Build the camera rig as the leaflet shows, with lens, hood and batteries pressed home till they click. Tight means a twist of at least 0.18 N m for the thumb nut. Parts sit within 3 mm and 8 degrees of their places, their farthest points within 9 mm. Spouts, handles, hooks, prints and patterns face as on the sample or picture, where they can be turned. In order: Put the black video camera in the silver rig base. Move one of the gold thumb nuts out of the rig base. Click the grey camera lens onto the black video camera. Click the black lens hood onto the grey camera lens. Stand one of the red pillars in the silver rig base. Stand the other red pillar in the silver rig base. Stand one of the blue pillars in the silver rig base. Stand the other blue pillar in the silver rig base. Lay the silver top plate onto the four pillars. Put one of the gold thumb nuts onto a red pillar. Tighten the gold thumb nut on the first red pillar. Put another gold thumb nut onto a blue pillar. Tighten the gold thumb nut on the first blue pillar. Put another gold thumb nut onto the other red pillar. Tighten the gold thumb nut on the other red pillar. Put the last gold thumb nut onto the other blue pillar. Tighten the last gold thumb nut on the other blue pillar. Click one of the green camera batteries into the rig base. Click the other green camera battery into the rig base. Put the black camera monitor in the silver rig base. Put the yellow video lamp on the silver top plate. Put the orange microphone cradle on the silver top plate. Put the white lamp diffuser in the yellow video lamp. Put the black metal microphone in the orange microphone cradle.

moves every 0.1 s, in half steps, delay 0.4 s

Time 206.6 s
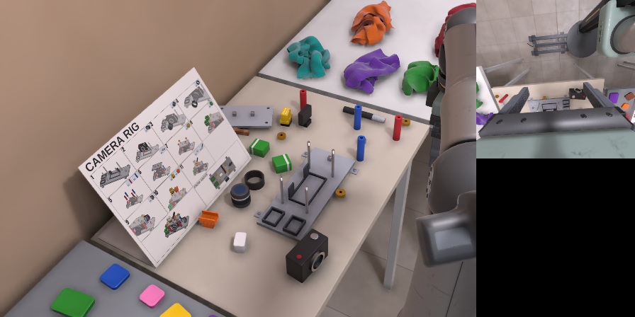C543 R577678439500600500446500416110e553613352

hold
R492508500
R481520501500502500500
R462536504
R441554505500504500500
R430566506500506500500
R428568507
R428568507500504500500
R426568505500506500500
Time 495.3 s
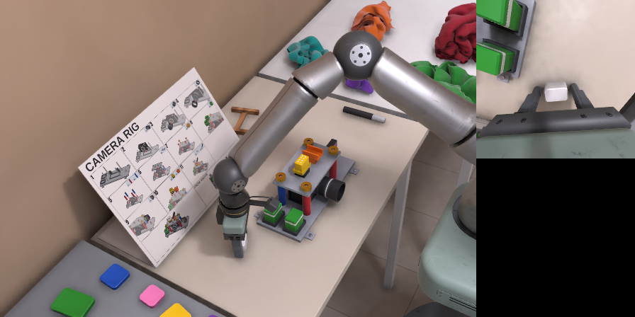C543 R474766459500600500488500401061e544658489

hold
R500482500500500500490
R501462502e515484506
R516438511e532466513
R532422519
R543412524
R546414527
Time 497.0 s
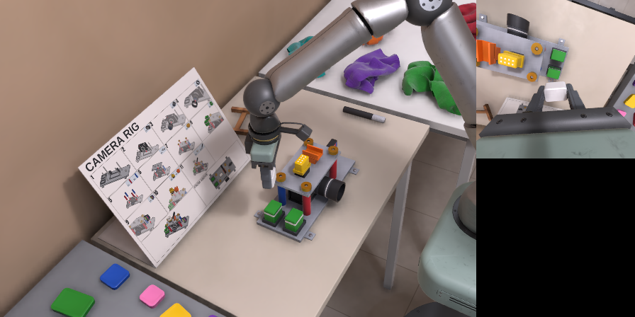C543 R497728479500600500473500404042e579630494

R534504522501516498500e522490489
R514516508
R503514503
hold
hold
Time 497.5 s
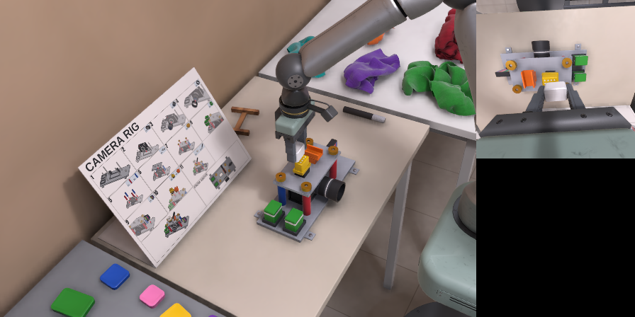C543 R513725493500600500447500415042e593623490

hold
hold
R500508500
R500516500
R500516500
R500514500
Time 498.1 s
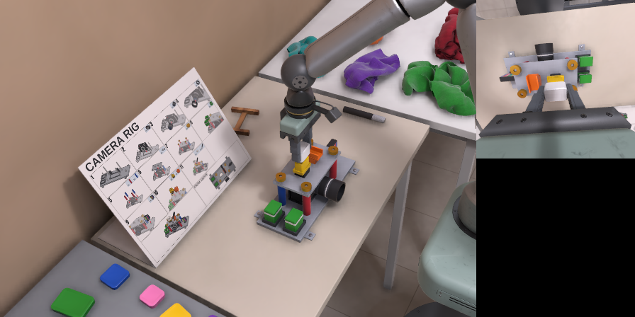C543 R514727494500600500446500416042e593623490

R498518499
R498522499
R500524500
R500524500
R500524500
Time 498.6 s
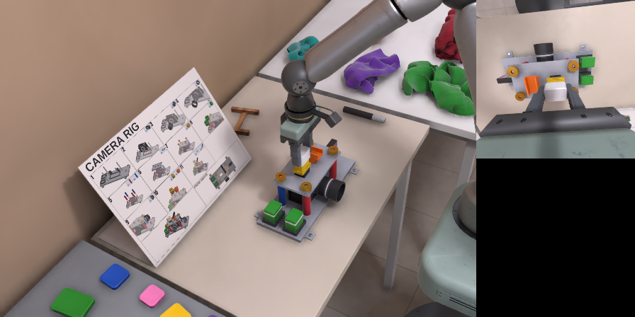C543 R514732494500600500446500416042e591624492

R500524500
R500528500
R500534500500500500500
R500534500
hold
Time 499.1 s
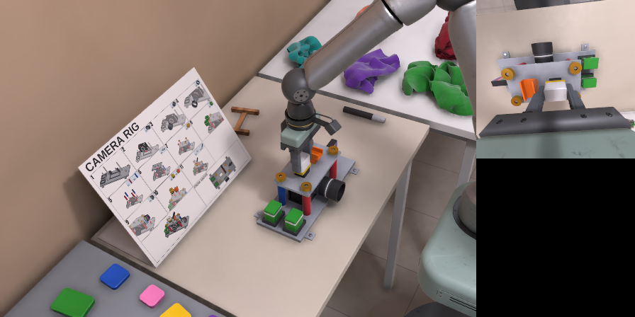C543 R514736494500600500446500416042e588626494

hold
R500514500
R500504500
R500502500
R500502500500500500510
R500502500500500500509
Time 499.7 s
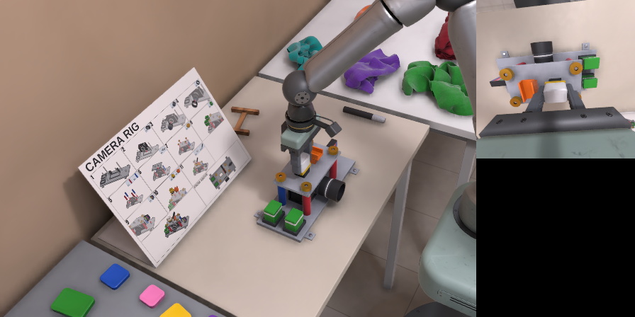C543 R514737494499600501446500416042e588626493

hold
R500500500
hold
hold
R500480500
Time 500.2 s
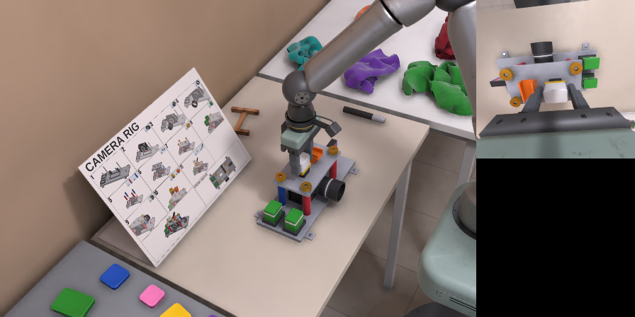C543 R514737494500600500446500416051e588626493

R502458501
R516434511e539478478
R529420522
R545424539499500498500
R556442553499500496486
R560482568500498494500
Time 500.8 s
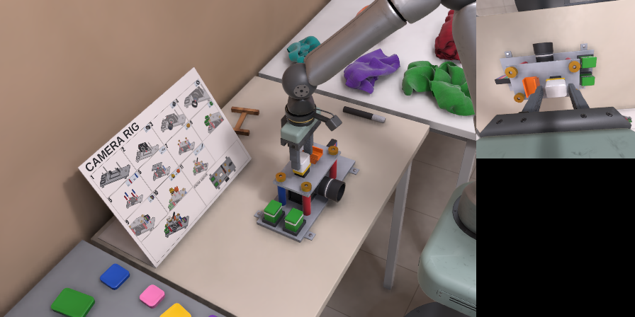C543 R516728495500600500446500416051e593623490

R561518579500498492500
R560536585499498489500
R558540582499500489500e509518550
R557540582500500492500e513520551
R557540582502500494500e515518545
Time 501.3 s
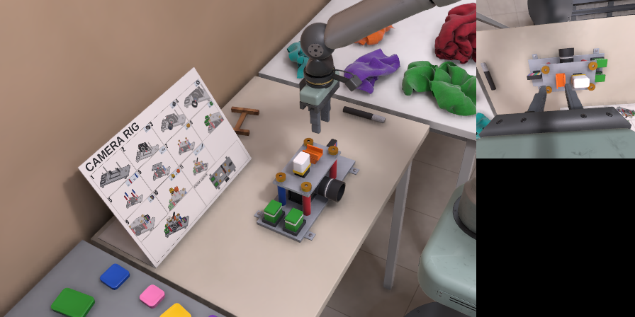C543 R530718511504600500447502415037e604619485

R555540581502500501500
R554542583500500506500
R554540583501500511500
R550540582501500511500
R548544582502500509500e534530551
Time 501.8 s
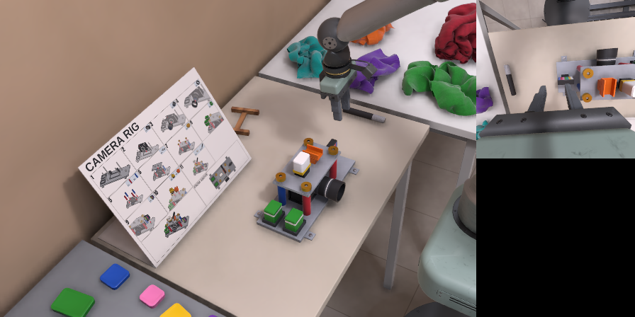C543 R546729534509600500447505415037e608623498

R546550583502500507500
R540554581501500504500
R533560577
R525562567
R517556550
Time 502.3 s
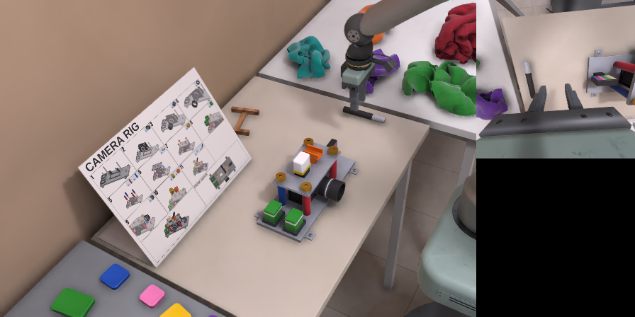C543 R559742557501600500447500415037e616631511

R509544527
R503532511
R499516502
hold
hold
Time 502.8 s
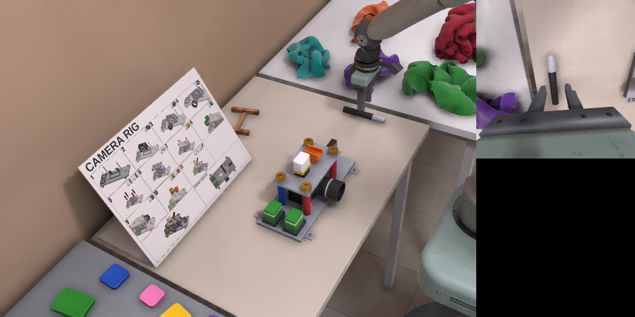C543 R565757573500600499447500415037e617643524

hold
hold
R500514500
R500530500
R500530500e502518515
R500522500
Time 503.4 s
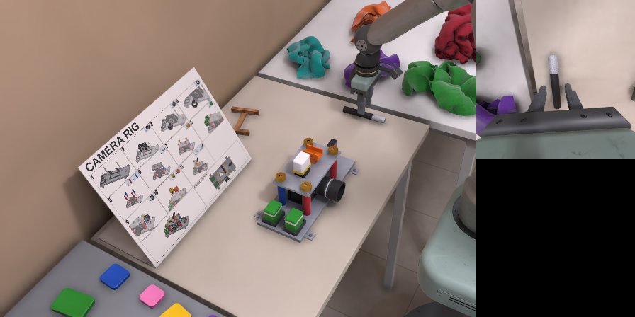C543 R565759573500600500447500415037e617644525

R502514501
R500508500
R500504500
hold
hold
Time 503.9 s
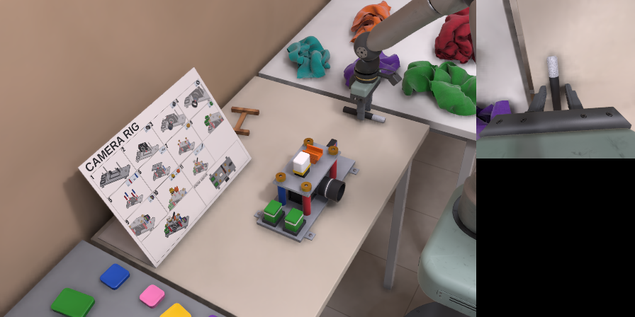C543 R565765573500600500447500415037e616647528

R500500500500500500477
hold
hold
hold
hold
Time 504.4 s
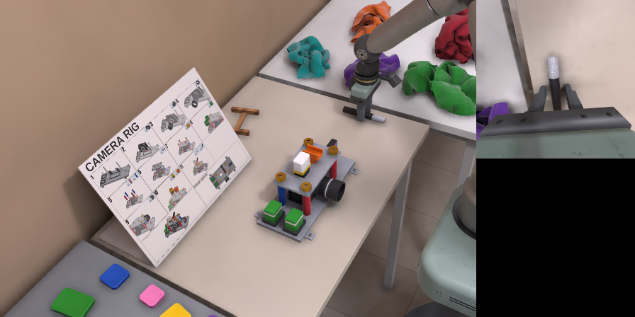C543 R565766573500600500447500415037e616648529

R500500500500500500494
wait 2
R500482500
R496464493
R480456468
R460456441
R450456426
R449458422
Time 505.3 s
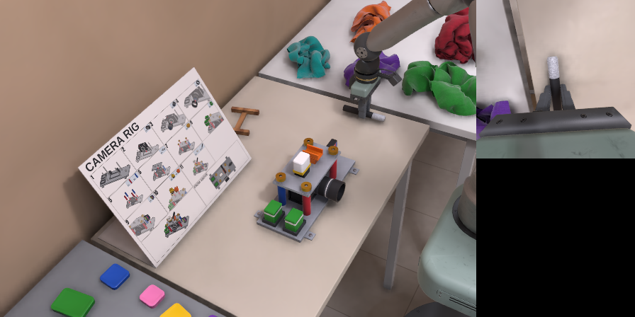C543 R565762573500600500447500415018e617645527

R449462422e480466459
R447462421e480470459
R449462422e478470459
R447460421e479470457
R447460421500502500500e479474457
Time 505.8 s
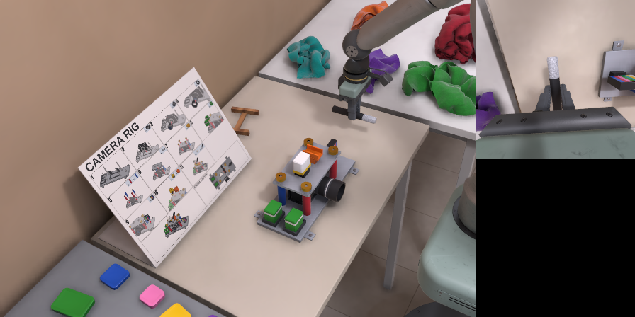C543 R552751553500600500447501415018e611634515

R449462422
R447462421
R447462421
R449462422
R448462424
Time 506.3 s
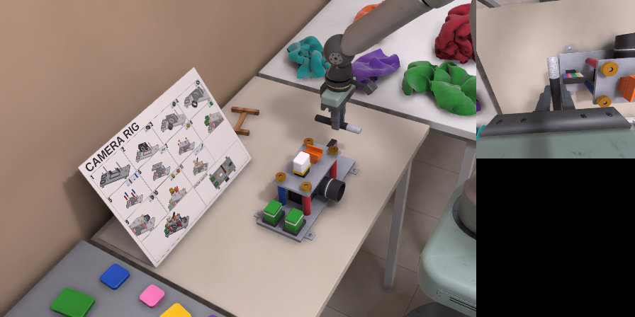C543 R538740531500600501446501416018e604627502

R454468434
R463480446
R478498467e491502504
R492514485e492506512
R499514498
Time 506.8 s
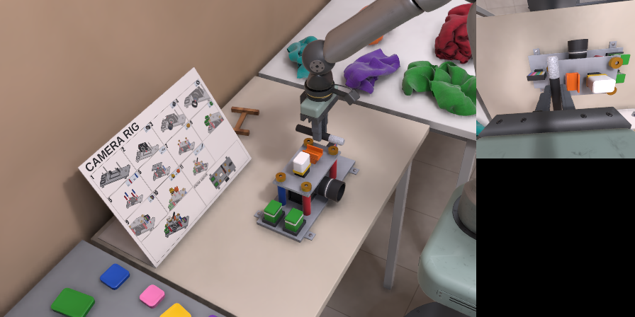C543 R525730510500600501446501416018e599622492

hold
hold
hold
hold
R500510500
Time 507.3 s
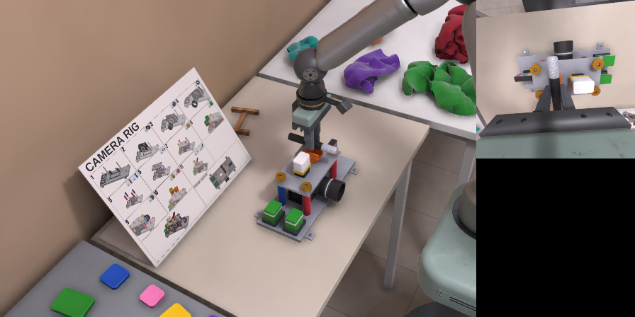C543 R522731505500600500446500416018e596623493

R499520502
R499520502
R500514500
R501508498
hold
hold
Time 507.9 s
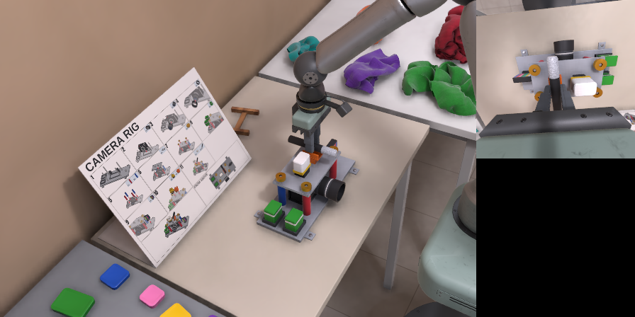C543 R522734506500600500446500416018e595624494

R502504501498500499510
R502504501498500499509
hold
hold
hold
hold
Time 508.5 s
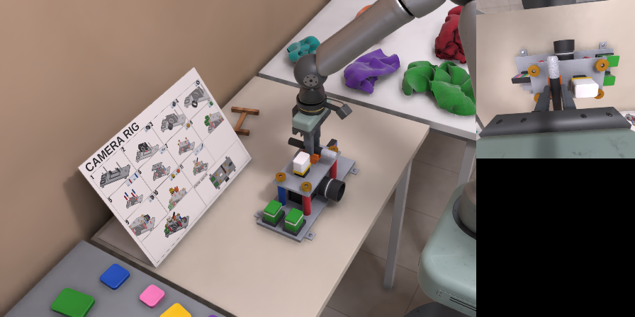C543 R522735506500600500446500416028e595624495

R500492500
R500482500
R500478500502500501500
R500482500
R500490500
hold
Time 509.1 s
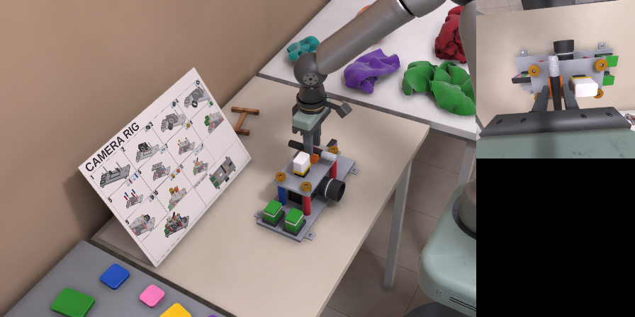C543 R522733506500600500446500416027e596624494

R500500500
R500500500500500500473
hold
hold
hold
R500502500
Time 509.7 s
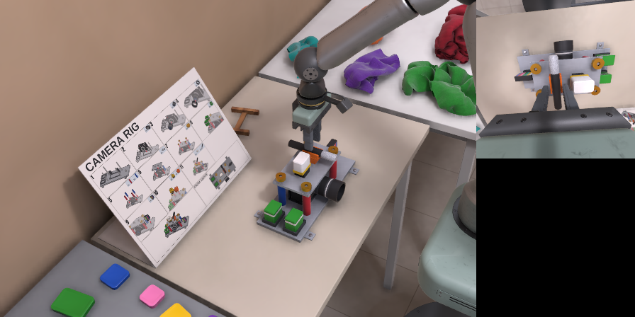C543 R522731506500600500446500416027e597623492

R500510500
R500518500
R500522500
R501524498
R500528500
